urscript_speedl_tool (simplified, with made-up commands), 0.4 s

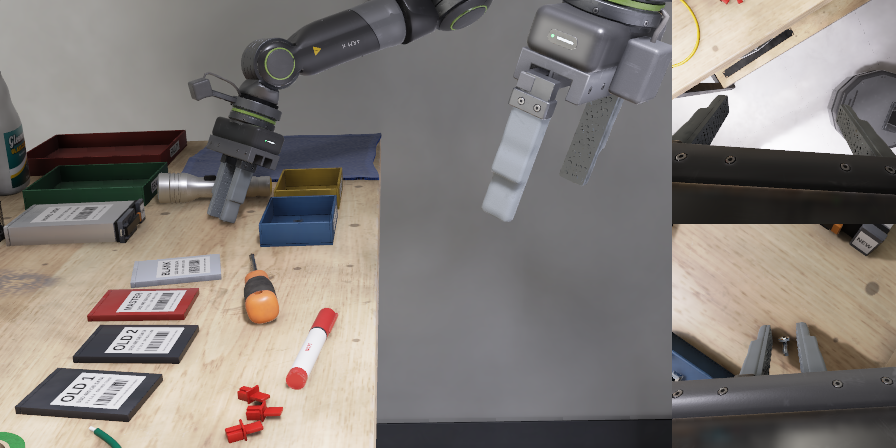R -169 341 1151, -36 90 -26, -59 -1 80, 24. L 135 166 594, -28 95 16, 61 4 79, 110. Camera 356, -1 30 95, 100 5 0

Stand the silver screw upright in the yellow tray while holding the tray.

right: speedl(in_tool([0.001, -0.001, -0.001, 0.00, 0.00, 0.00]), a=5)
right: rq_move(234)
left: speedl(in_tool([0.000, 0.000, 0.000, 0.00, 0.00, 0.00]), a=5)
left: rq_move(0)
